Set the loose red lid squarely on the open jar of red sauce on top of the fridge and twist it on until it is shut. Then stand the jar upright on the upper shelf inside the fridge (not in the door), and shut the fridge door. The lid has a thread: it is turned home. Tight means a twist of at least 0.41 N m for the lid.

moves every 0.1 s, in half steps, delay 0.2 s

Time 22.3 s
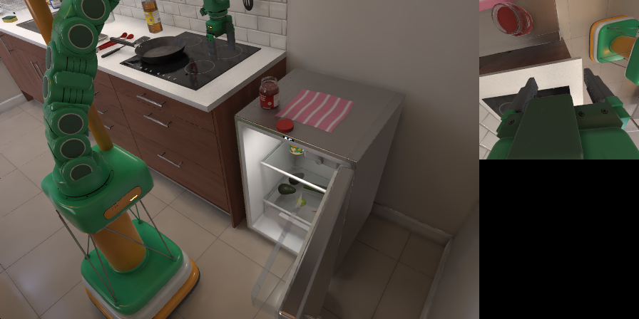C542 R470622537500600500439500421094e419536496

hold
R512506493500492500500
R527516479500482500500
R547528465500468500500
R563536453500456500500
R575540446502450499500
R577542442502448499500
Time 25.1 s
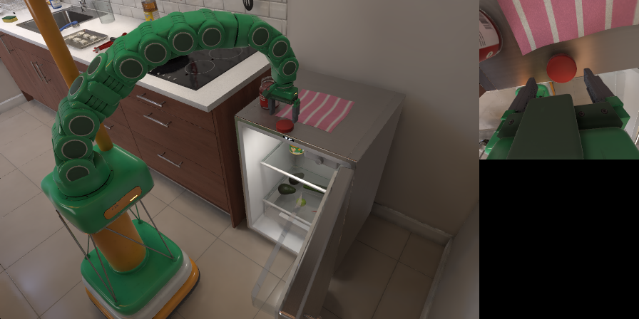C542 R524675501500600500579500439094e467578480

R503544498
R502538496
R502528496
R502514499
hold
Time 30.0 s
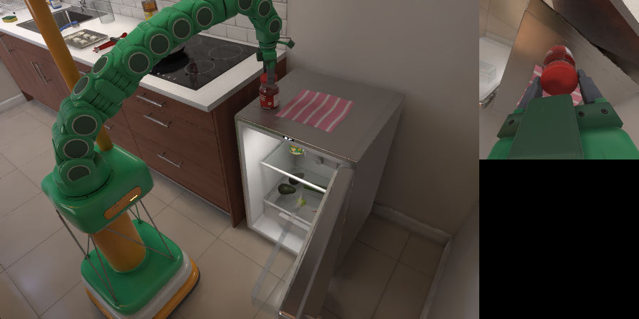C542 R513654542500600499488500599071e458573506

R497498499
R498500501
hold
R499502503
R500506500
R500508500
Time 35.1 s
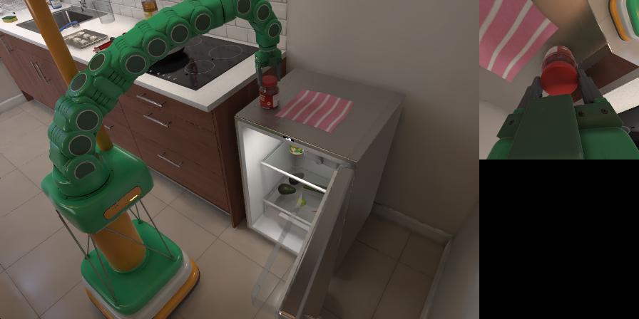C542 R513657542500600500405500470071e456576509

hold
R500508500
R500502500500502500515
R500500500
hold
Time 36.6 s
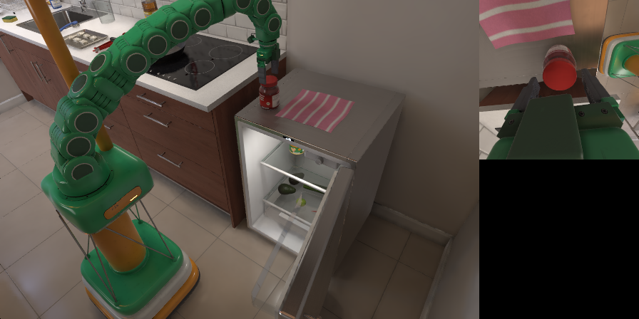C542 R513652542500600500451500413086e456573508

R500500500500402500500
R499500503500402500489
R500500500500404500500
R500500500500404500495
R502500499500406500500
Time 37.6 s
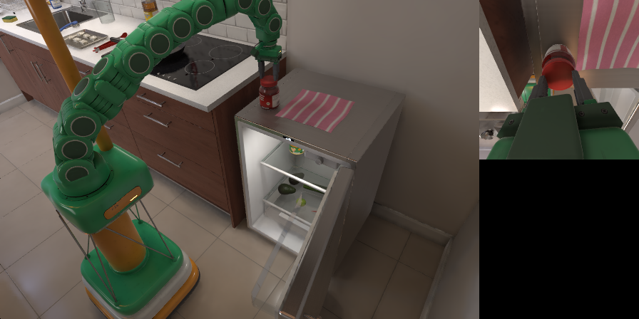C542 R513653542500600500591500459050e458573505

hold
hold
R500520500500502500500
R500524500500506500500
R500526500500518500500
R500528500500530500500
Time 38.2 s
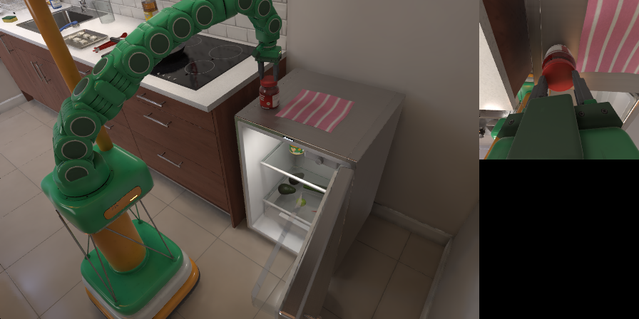C542 R513653542500600500592500461050e458573505

R500528500500536500500
R499528498500540500500
R499528498500542500500e499512510
R499528498499542503500
R497528499499538503500
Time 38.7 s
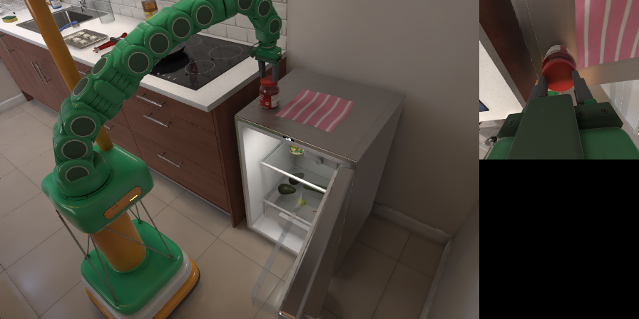C542 R513653542500600500576500435050e457573506

R497528499500532500500
R497528499500526500500
R499528498501520502500
R499528498499514503500
R499528498498512501500
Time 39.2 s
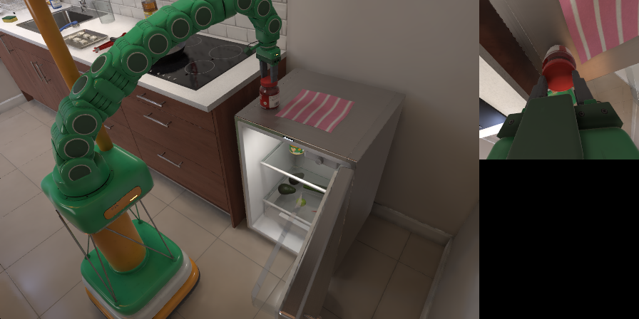C542 R513653542500600500560500420050e457573506

hold
hold
R497530499501508502500
R497530499501512502500
R498532501500512500500
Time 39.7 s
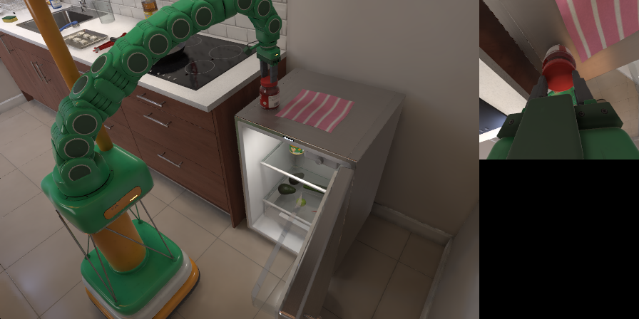C542 R513653542500600500556500417050e457573507

R498532501498512501500
hold
hold
R499520498
R499510498
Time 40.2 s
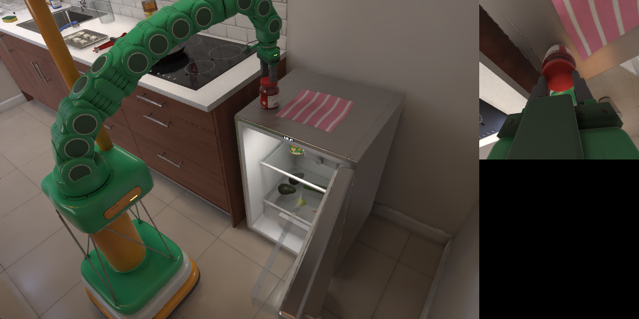C542 R513654542500600500551500414050e457573507

R499502498
R500496500502504499540
R503494501507502491540
R505496501512500481540
R505502501515500475500
R506502506518498468500
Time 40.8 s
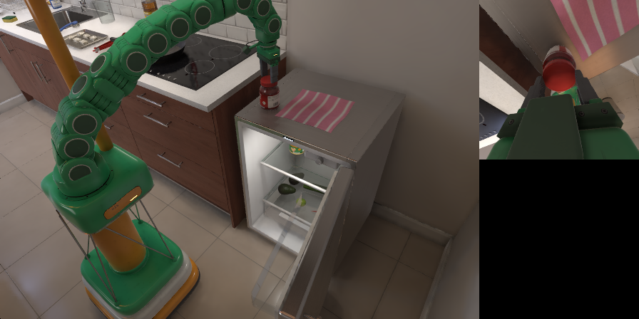C542 R514653542504600503550500413076e454569504

R508506505521498464500
R508516505521498464500
R508526505522498466500
R505530504523498465500e472504472
R505530504522500463500e473512479
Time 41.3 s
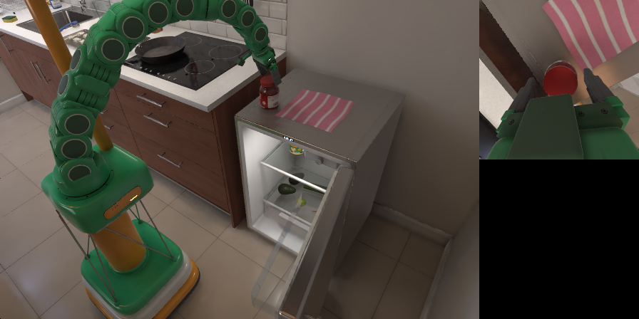C542 R516656544533592520551500414094e443562497

R503532505522500463500
R501530506522498463500
R502530503522498463500
R501532502524500462500
R502530499523500465500
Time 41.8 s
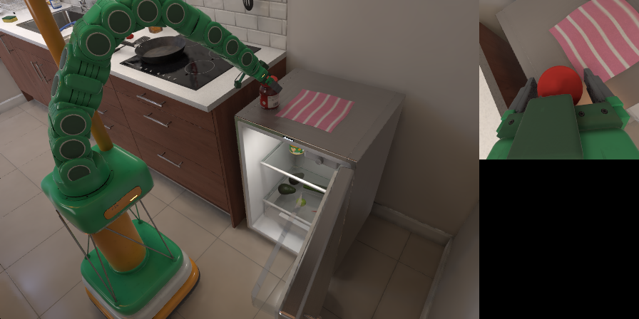C542 R517664545560571537552500415094e437569496

R501524497519500473500
R498518497514500480500
hold
R500504500502500496460
R500502500500500500460
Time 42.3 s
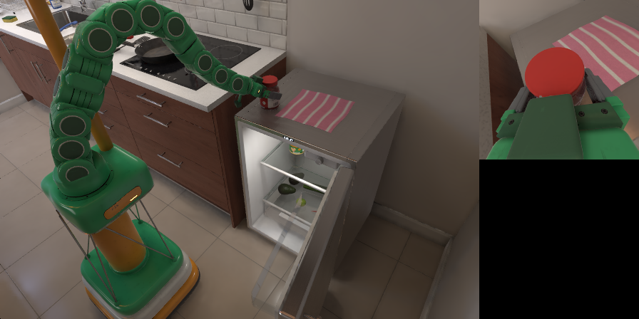C542 R517670545574549546553500415094e435580500

R500502500500500500460
R500502500500500500490
R500502500500500500490
R500502500500500500490
hold
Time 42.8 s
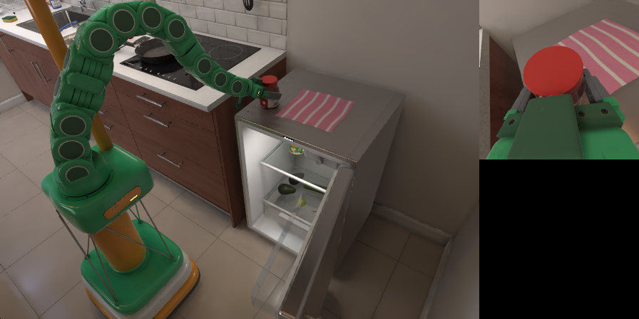C542 R518670545575547547553501415086e435581501

hold
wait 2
R495482491
R492462479498500501500
R490450452500498500500
R486452425502494499500
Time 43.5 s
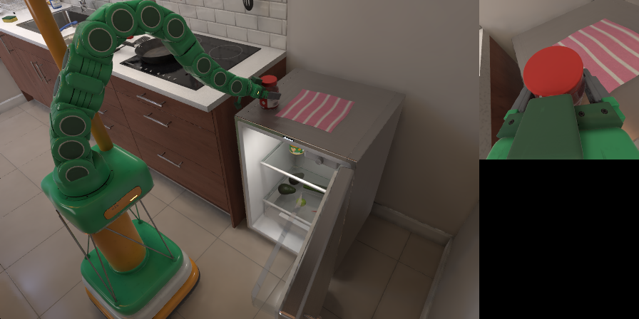C542 R517669543575547547553501415086e434580500

R483468408501492497500
R484482403499490498500
R484490398500490500500
R486490399502490499500
R485492397501490497500
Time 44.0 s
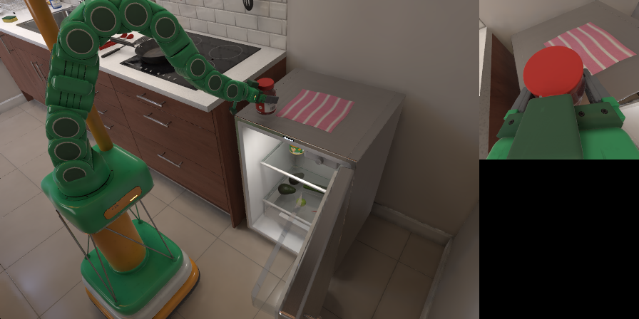C542 R512662522571548551558500419086e435570478

R483494396499490498500
R484494398500492500500
R487500400502492499500
R492522407501492497500
R497546420501494497500
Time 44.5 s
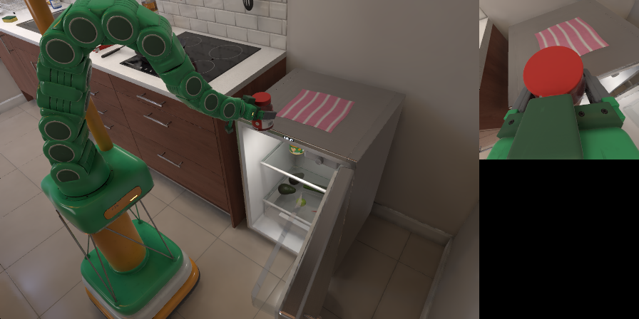C542 R507662495567548557565501424086e438568447

R502572445500496500500
R507592468
R511598484
R510598489
R511592491
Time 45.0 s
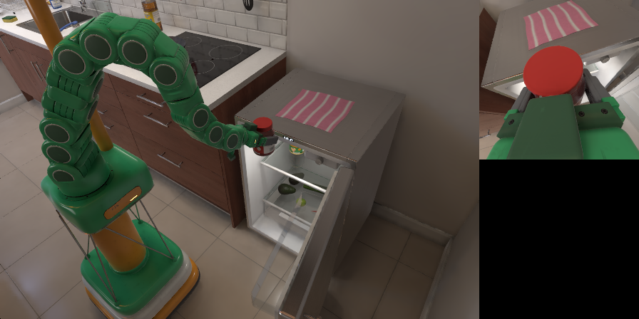C542 R508684479564548560568501427086e450586432

R511586491
R509564492
R505542497
R503516498
hold
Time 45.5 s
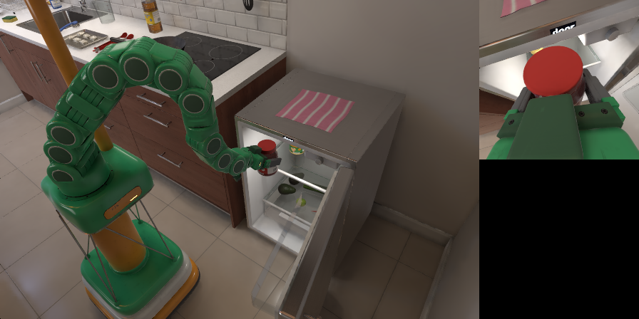C542 R510704478564547560568501427086e459603432

hold
hold
R503520501
R507546500
R513572502e531576493
R520586502
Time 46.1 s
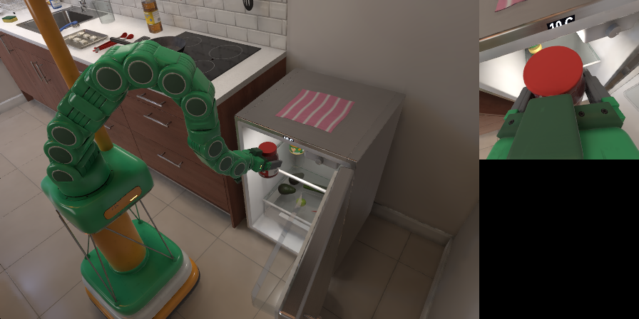C542 R511708478564547560568500427086e462611433

R527592507
R531594514
R540588525499502498500
R554574536499504498500
R561556548
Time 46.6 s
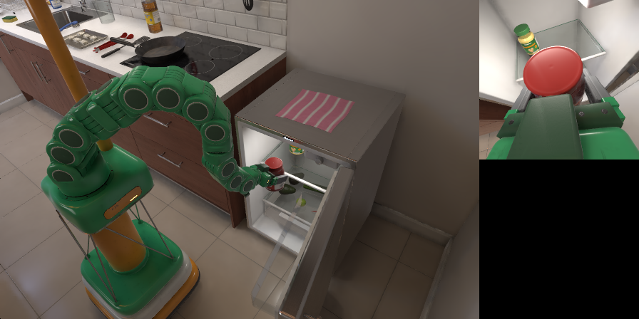C542 R517730480564547560568501427086e470631433

R570534559500504500500
R570522568500506500500
R573512573499506498500
R572508574499506498500
R568506576502506499500
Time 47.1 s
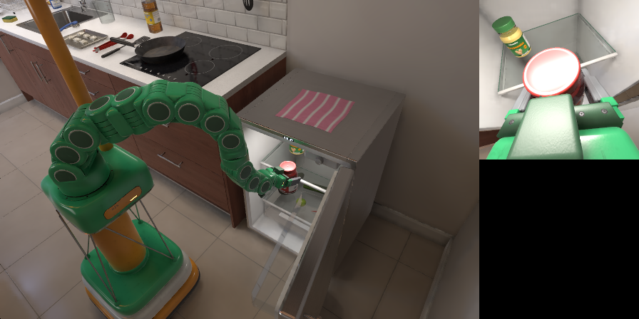C542 R536746496566548558566500425085e478648452

R568504579500506500500
R564500581500506500500
R558502575
R547506563502504499500
R527512538
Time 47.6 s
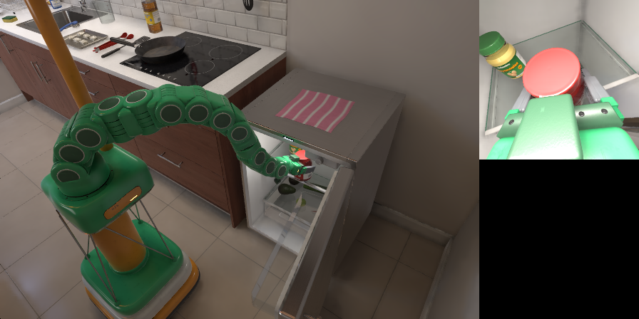C542 R553749515569547555563500422085e481655467

R512516516
R500522500500502500500
R499516498
R499508498
R500508500
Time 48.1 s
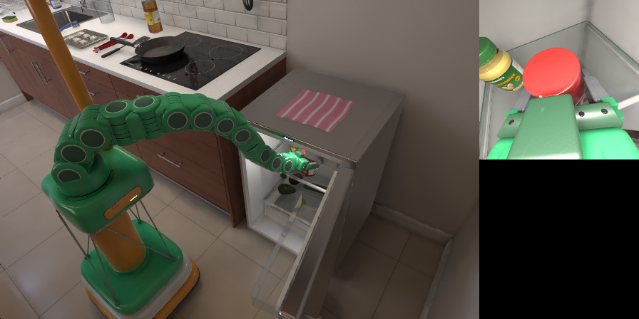C542 R560754524570546554561501421085e482664473

R500508500
hold
hold
R497504499
R497504499496500500510
hold
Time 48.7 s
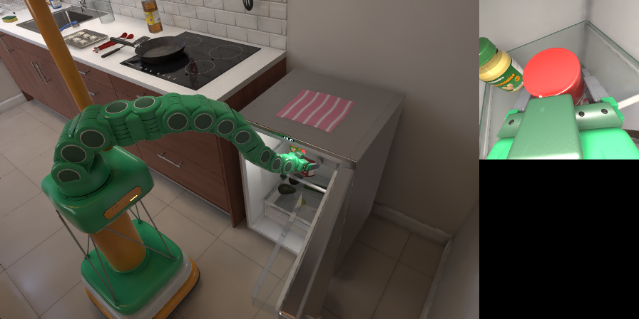C542 R560754524570546555561502421085e482664473

R500500500
R500498500499500498500
R496498498
R482498485
R464496470
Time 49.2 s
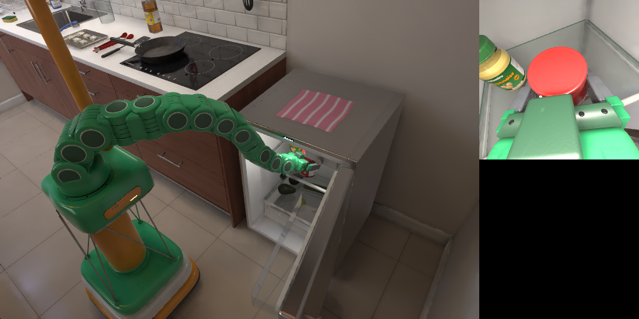C542 R560754524570547554561500421094e482664473

R448494456
R439492448
R435492438498504501500
R439488429498508501500
R441490421499514503500
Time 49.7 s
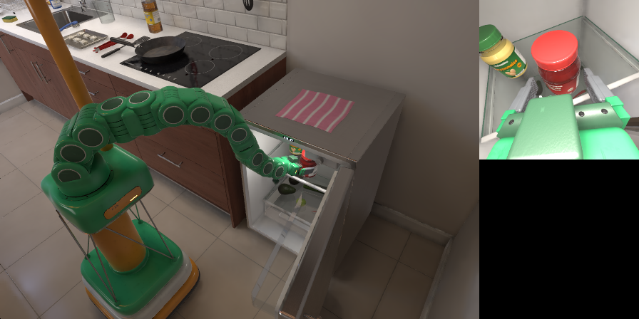C542 R547752514570547553560500420094e478656467

R442492414498516504500e484472449
R446482413498516504500
R447474415497514507500
R447466418494512510500
R452452424494508510500
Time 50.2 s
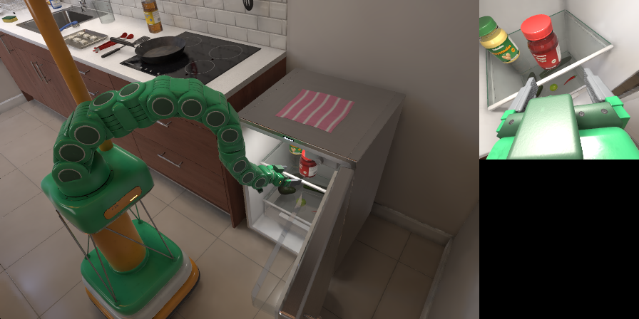C542 R531749492575550543550500413094e473647454

R455446432494506513500
R463442441494502513500
R472454456494500510500
R484466470497500507500
R491484485
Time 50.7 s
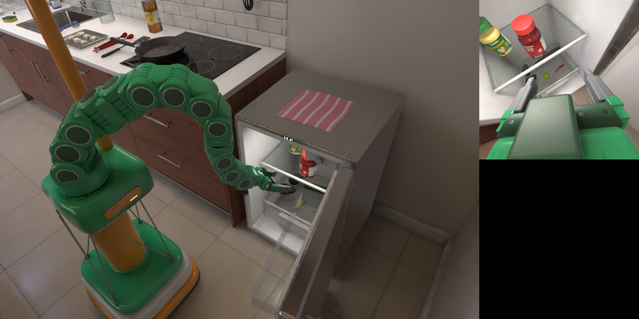C542 R519736474572560536545500411094e468627441

R495496496499500503500
hold
hold
R493492476498506504496e493486481
R483480452497512507488
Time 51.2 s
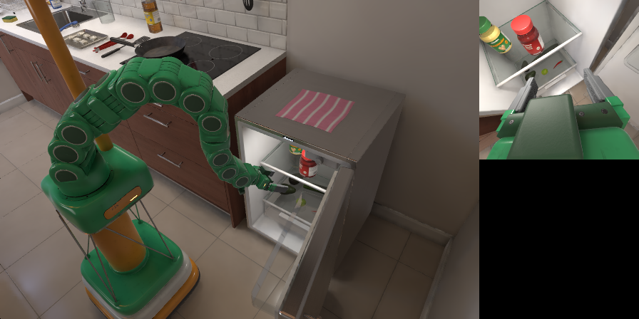C542 R518732471570562535545500411094e467624439

R476468428496518509500
R473462411495522512493
R470460402495524515500
R468458398495524515492
R465456398495524515500
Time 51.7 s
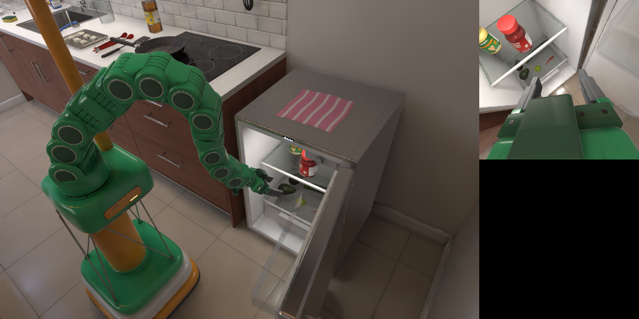C542 R512726455569568523531500405075e461611428

R468458398496526516492
R468456398498526515500
R466458399498526515492
R463458399499524517500
R466456399499524517493
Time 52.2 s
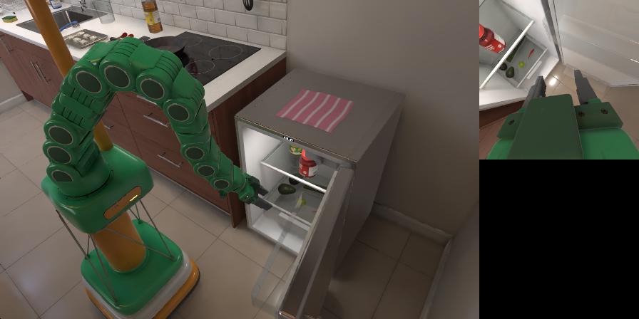C542 R503716431564577508512500401059e453597417

R463458399499526517500
R464456400500526516492
R466456399500526516500
R466456399501526518491
R475452399502526520500
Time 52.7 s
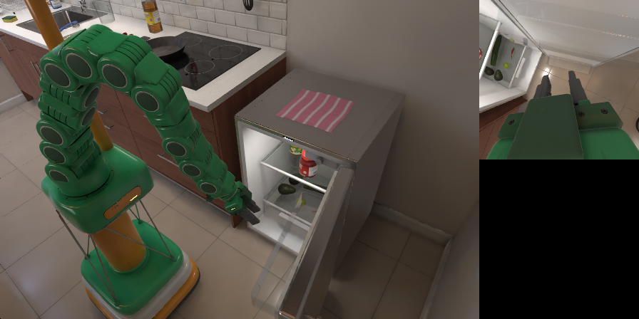C542 R492703402551586494487500401036e440579403

R486448399504526519490
R506448404506524522500
R526446410507520524492
R544450430507516524500
R561454445506512522500
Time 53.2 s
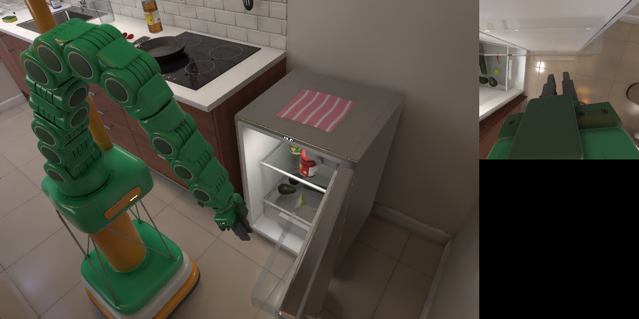C542 R488691376532594489466501406010e437567393

R568462455507508519500
R573470459505506516500
R576474460504504511493
R578482459503502510500
R581486456503502505500
